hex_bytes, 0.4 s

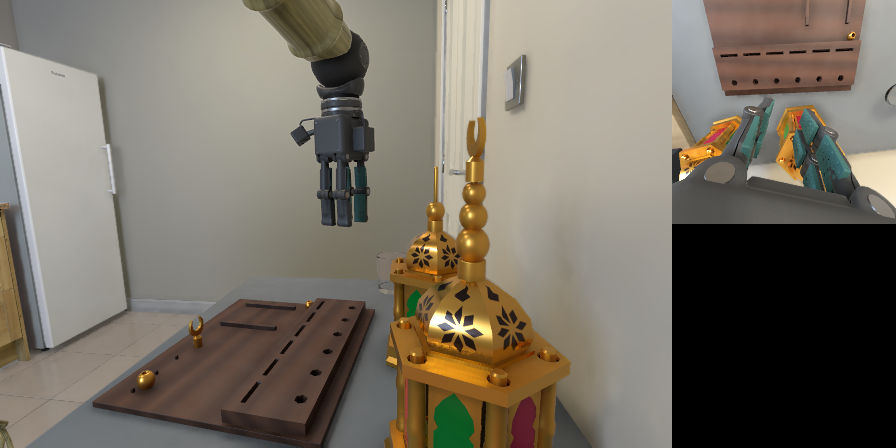R 12 72 563, 1 100 0, 57 0 82, 37. Base. Camera 334, 0 16 99, 100 3 0

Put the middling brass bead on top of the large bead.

B0F502A177FB80A97CABA800800800
